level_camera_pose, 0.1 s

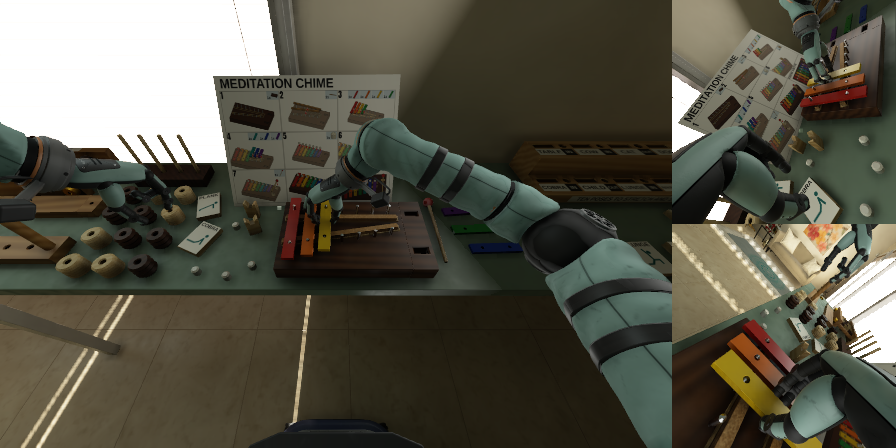R -25 384 334, -1 100 1, -100 -1 2, 20, tips 13 21 105, 18 53 106, 3 54 105. L -300 284 265, 0 100 0, -58 0 -82, 17, tips 12 -19 105, 12 -60 106, 5 -37 62. Base. Head 0 34. Camera 1234, 0 77 64, 100 0 0
R494596334499600501400499502020t500500500i500500500m500500500 L425571316500600500442500418017t500500500i500500500m500500500 B500500500 E500500

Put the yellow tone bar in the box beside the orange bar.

R494597333499600501400499502005t500511497i500493498m500497499
